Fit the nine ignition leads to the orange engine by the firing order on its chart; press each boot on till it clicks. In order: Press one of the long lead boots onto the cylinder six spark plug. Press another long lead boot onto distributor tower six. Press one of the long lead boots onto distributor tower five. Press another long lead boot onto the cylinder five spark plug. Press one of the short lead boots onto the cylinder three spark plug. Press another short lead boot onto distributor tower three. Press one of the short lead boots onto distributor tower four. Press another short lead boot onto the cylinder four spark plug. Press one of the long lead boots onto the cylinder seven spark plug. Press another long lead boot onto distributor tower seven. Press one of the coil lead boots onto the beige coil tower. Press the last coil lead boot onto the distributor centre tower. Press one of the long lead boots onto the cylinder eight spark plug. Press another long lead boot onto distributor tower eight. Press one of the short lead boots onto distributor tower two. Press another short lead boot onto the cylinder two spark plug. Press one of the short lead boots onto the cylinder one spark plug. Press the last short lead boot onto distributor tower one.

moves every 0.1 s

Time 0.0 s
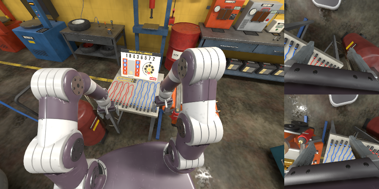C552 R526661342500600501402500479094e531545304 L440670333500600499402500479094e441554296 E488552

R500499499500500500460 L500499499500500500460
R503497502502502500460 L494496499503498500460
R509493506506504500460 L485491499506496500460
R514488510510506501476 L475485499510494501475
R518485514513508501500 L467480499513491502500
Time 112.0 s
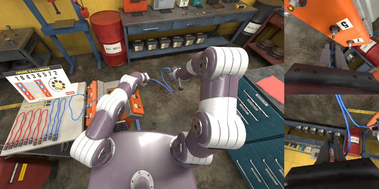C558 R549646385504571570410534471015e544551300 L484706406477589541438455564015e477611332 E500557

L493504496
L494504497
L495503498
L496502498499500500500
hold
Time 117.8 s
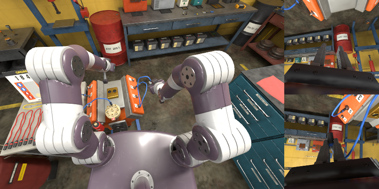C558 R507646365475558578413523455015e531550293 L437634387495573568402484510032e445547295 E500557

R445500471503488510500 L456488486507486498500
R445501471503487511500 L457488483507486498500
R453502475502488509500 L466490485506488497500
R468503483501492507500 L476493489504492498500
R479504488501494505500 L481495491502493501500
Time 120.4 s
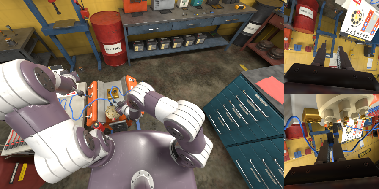C558 R442677344429539559436499423015e495588300 L387622359453550573416499447032e438542276 E500557

hold
hold
R501504498500500499500
R501508497499499498500
R501509498
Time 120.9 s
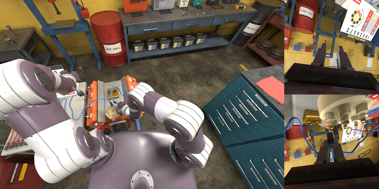C558 R442679343429540558437500423015e495589300 L387622359454550573416499447032e438542276 E500557

R501507499500500499500
R501504499
hold
hold
hold
hold
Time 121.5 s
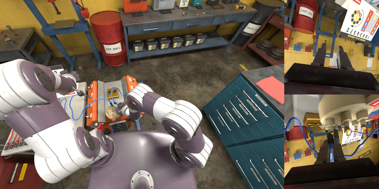C558 R442682343429541558436500423015e494591301 L387622359454550573415499447032e438542276 E500557

R501504499
R501509499
R501511499
R501513499
R501513499
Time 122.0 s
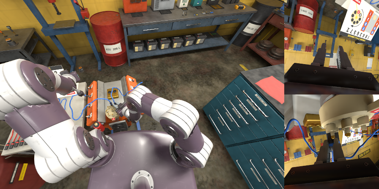C558 R442684344429538559436500423015e492594302 L386622359453550573416499447032e438543277 E500557

R501508499
R501503499
R501498499 L500499501
R501497499
hold
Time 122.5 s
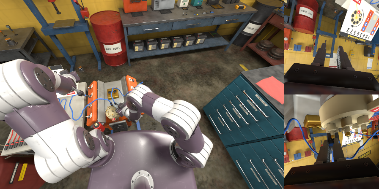C558 R442684343430541558436500423015e494592301 L387622359454550573415499447032e439542276 E500557

hold
hold
R501497499500500501510
hold
hold
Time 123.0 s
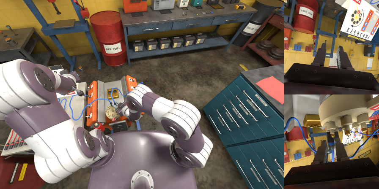C558 R442683343429541558436499423025e494592301 L387622359454550573415499447032e439542276 E500557

hold
R502499498
R508496494
R515491488
R521486483
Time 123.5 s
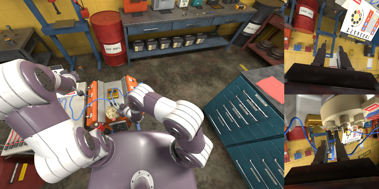C558 R445682341429541558436499423025e495590300 L387622359454550573415499447032e439542276 E500557

R524482480
R528480477
R531476478501501500505
R534469486500503500500
R536464496500506500500
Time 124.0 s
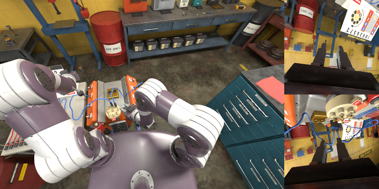C558 R462668331431541560434500425030e502577295 L386622359454550573415499447032e438542276 E500557

R538461504500508499500
R539459509500509499500
R540460512499511500500
R542462514499512500500
R544466517500514499500e531467486 Le500501500
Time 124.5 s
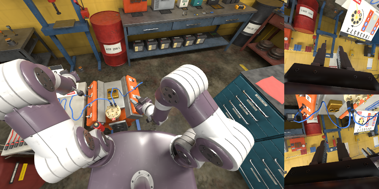C558 R481649335442543569423499436030e520556288 L386622359454550573415499447032e438542276 E500557

R547470521500516499500
R549476524499517499500
R551481527499518500500
R552486529500519500500
R552489530500519499500
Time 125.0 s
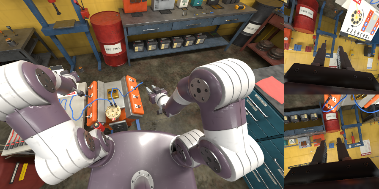C558 R509638350467544583407499464030e533546283 L386623359454550573415499447032e438543276 E500557

R552490531499519499500
R553491530499518499500
R553491528499518499500
R554491526499518500500
R556491521499517500500
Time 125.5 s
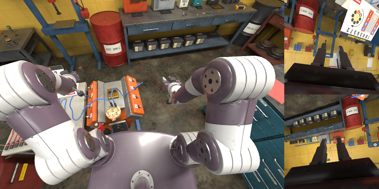C558 R536633365494546588400499493030e540544284 L386623359454550573415499447032e438543276 E500557

R558490516499517500500
R560490509499517499500
R560489503499517499500
R560489496499517500500
R560489492499517500500
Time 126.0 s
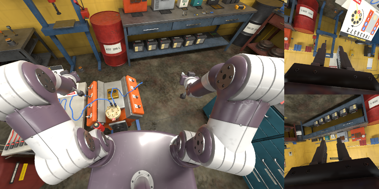C558 R567628367519548585402499522030e546542282 L386623359454550573415499447032e438543276 E500557

R559490489499517500500
R558490487499517500500
R558490485499516500500
R556490485499515500500
R547491488500513499500
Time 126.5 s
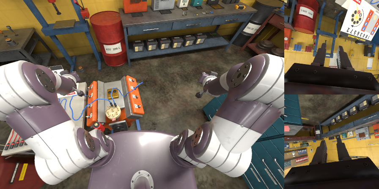C558 R596624361540550577411499547030e551541278 L386623359454550573415499447032e438543276 E500557

R535493491500510499500
R519496494
R507498497500503500500
hold
hold
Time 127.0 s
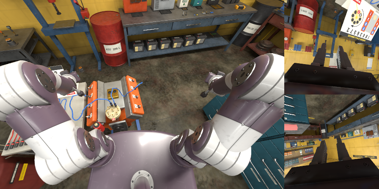C558 R602622359546550574415500553030e553541278 L386623359453550573415499447032e438543276 E500557

B500501501
B499507511
B497519528
L496501499500500499500 B495530545
L491502498 B494538555
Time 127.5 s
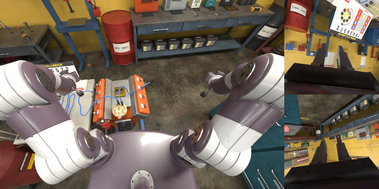C558 R601623359545550574415499553030e553541277 L385622359453550573416499446032e438543277 E500557

B494539557
B495535551
B496525537
B498512518
B500506504
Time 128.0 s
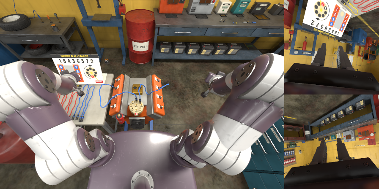C558 R604622359546550574415500553030e556541279 L388623359454551573415500447032e441543276 E500557

B500511499
B500520499
B500529500
B501538500
B501546499
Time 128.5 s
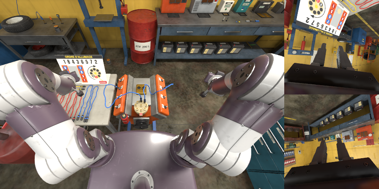C558 R602622359546550574415500553030e554541278 L385623359454551573416500446032e439543276 E500557

B501553499
B500558500
R501500499 B500562500
B501566499
B501569499
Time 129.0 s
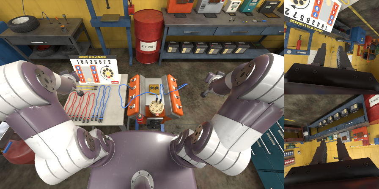C558 R602623359546550574415500553030e556541279 L386622359454550573416499446032e441543276 E500557

B500570500
B500571500
B501570500
B501567500
B501563500
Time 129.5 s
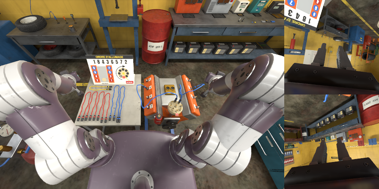C558 R603622359546550574415500553030e553541279 L387623359454551573416500447032e439543276 E500557

B501558499
B500552499
B500546500
B500539500
B500530500
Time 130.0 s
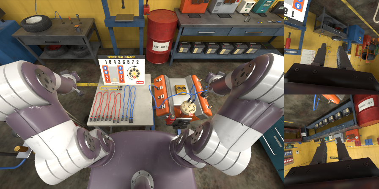C558 R603622359546550574415500553030e556541279 L387623359454551573415500447032e441543276 E500557

B500521500
B500512500
hold
hold
hold
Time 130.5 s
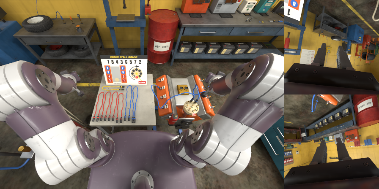C558 R603623359546550574415500553030e553541279 L386622359454551573415500447032e438543276 E500557

hold
hold
Re497505495 L507511496496502497524
Re497506495 L518522493492504494500e500499503
L526530491488505493500
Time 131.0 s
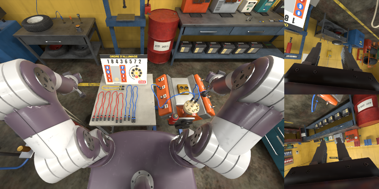C558 R603621359546550574415500553030e552541277 L391628357459558570414500450056e438543276 E500557

L530533490485506492500
L531537489483506491500
L530535488482507492500
L529534488482507492500
L528532489483507493500
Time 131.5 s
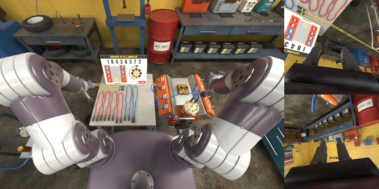C558 R603622359546550574415500553030e552541277 L405645352475580554409499459056e437543282 E500557

L525528490485506494500
L522523491487505495500
L520519493489504496500
L517516494491504497500
L514514495492504497500
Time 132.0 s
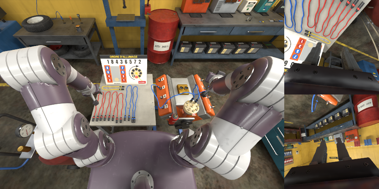C558 R603622359546550574415500553030e552541277 L417658347488593535405499469056e436545291 E500557

L513512495493503497500
L512511495493503498500
L511511495493503498500
L515516493490504498500
L522524489486506496500
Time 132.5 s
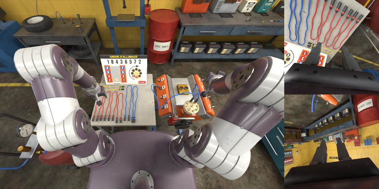C558 R603621359546550574415500553030e552541277 L424666345493598520403498475056e437548298 E500557

L525529487484508496500
L526530487483508496500
L524531487483508496500
L521533486482508496500
L517535486482506496500
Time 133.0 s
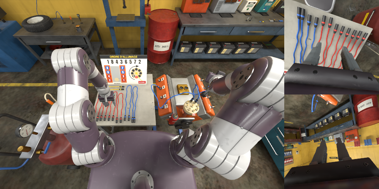C558 R603622359546550574415500553030e552541277 L436683338501599488401500490056e439561314 E500557

L513538487482505497500
L508543487482504498500
L504547486483503499500
L502543488488502500500
L501535491493501500500
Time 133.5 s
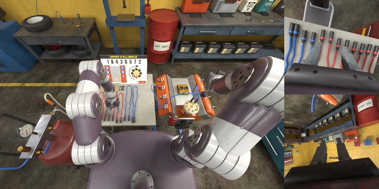C558 R603622359546550574415500553030e552541276 L440706331502591459400500495056e441586330 E500557

L500521494
L499507497500500500500
hold
L500499499
L500500499501500500469
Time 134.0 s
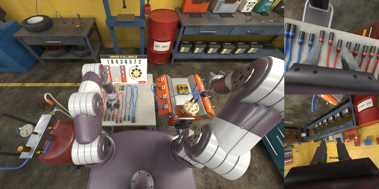C558 R603622359546550574415500553030e552541277 L439709331502591458400500496056e441591332 E500557

L501507494
L502516487500500500500
L502522484
L501521486
L501518489
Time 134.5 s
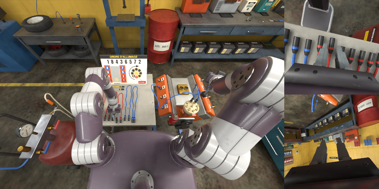C558 R603622359546550574415500553030e552541277 L440719325502591458400500496025e441598333 E500557

L500515491
L500510494
hold
hold
L500499500500500500475
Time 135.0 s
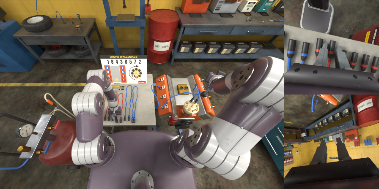C558 R603622359546550574415500553030e552541277 L440722323502591458400500496025e441602334 E500557

hold
hold
hold
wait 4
L499499499
L498499499
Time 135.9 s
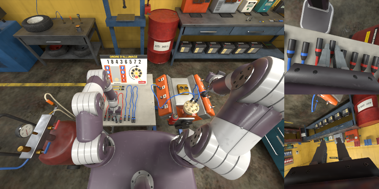C558 R603622359546550574415500553030e552541277 L440722323502591458400500496014e441602334 E500557

hold
hold
L500500499
R500499499500500500520 L500499499
R495500499500499500500 L500490500
R488501500500497500500e499497502 L500477501e500492498
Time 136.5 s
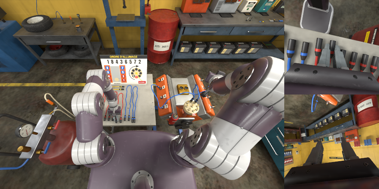C558 R602622359545550574415500552050e552541276 L440721323502591458400500496014e441600333 E500557

R480501500500495500500 L499465503501500499500
R474502501500494500500 L499459506503501499500
R470503501500493500500 L498457511507503499500
R468503502499492501500 L497455518512505499500
R467503502499491501500 L496454523516507499500
